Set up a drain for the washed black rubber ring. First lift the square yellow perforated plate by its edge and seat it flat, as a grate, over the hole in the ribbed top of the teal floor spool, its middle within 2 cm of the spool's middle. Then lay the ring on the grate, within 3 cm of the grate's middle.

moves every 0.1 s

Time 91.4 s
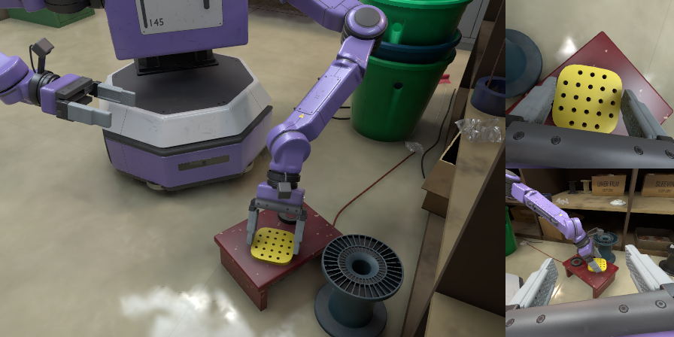C538 R437594412597519482485485402094e321557471 L508663388486586450404500526089e561580476

L515460491500495500500e510483504
L528454484500488500500e510480503
L540455479500483500500
L550463473500479500500
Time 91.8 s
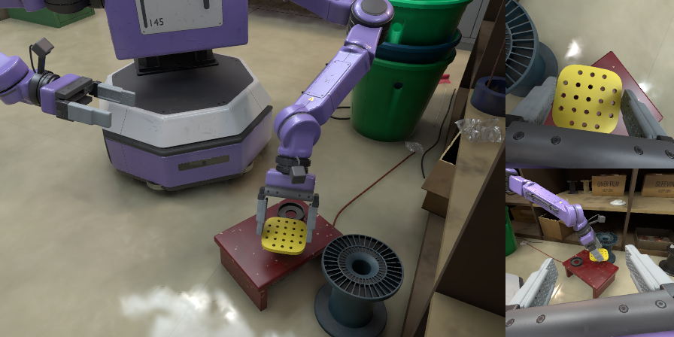C538 R437594412597519482485485402094e321557471 L515650384491586449401500517089e564574477

L558472469500477500500
L562482467500476500500e496491492
L563490466500476499500e492498491
L560499468500478499500
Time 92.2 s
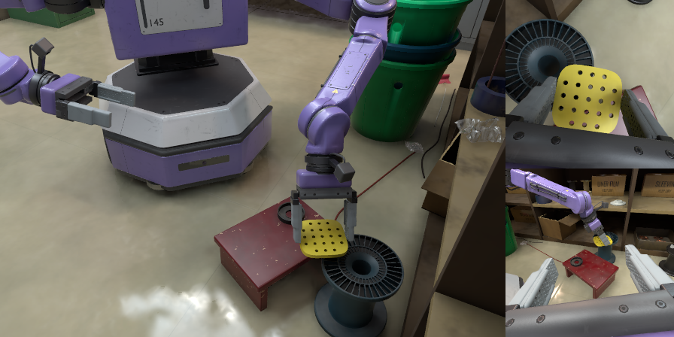C538 R437594412597519482485485402094e321557471 L533643374504586449400499492089e564571475

L554505472500482499500
L541511479499488500500
L528513485
L516514492
